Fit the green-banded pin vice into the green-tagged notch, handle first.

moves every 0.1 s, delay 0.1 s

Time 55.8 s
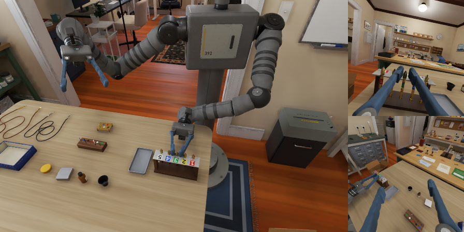C543 R421591387536549421417478449124e418627483 L501647356479488403402498521015e590621410

L504493516502500499500
L505487523504500499534e511500497
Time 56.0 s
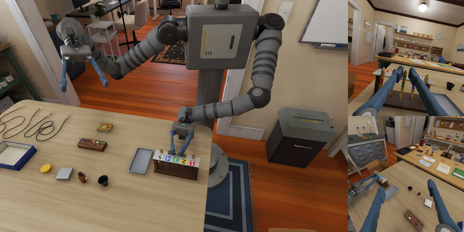C543 R421591387536549421417478449124e418627483 L501647357479488403402498521015e590621410

L506478528508500498500
L506472529511500498540
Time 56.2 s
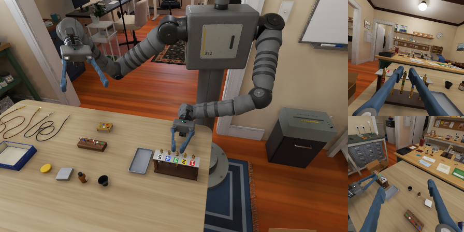C543 R421591387536549421417478449124e418627483 L502644361479491403402498521015e593621409

L506470525513500497540
L504473519512500498540
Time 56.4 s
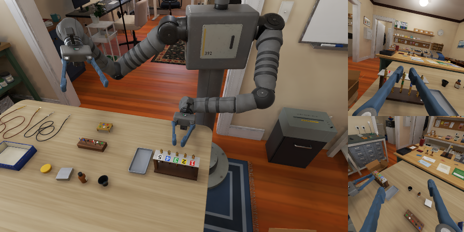C543 R421591387536549421417478449124e418627483 L503640366478498402402498522036e596621408

L503482511508500498524
L501491505
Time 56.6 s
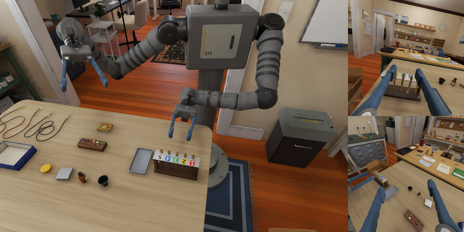C543 R421591387536549421417478449124e418627483 L504636369478505402402498522055e597621408

hold
hold
